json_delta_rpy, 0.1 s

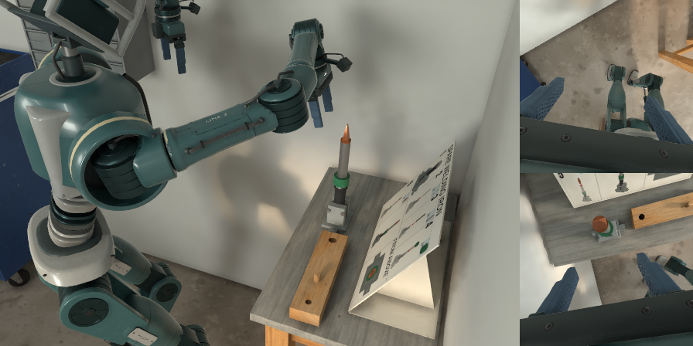R 577 -100 329, 16 -18 -97, -78 -63 -1, 80. L 320 266 396, 0 0 -100, 0 -100 0, 110. Base. Camera -71 -976 894, 38 73 -57, 88 -48 -1

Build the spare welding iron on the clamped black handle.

{"right": {"position": {"x": -8.5, "y": 10.1, "z": 3.3}, "rotation": {"roll": -0.3, "pitch": -0.5, "yaw": 0.0}}}
